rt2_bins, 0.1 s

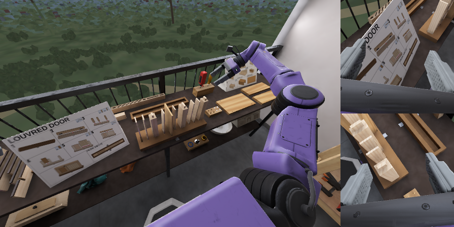R 571 -512 1134, 30 64 -71, 91 -42 0, 85. L 489 395 1179, 52 -69 -49, -84 -53 -15, 94. Base. Camera 123 -34 1482, 62 -27 -73, -40 -92 0

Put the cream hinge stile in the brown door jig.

0 128 128 128 128 128 128 24 128 128 128 128 128 128 0 128 128 136
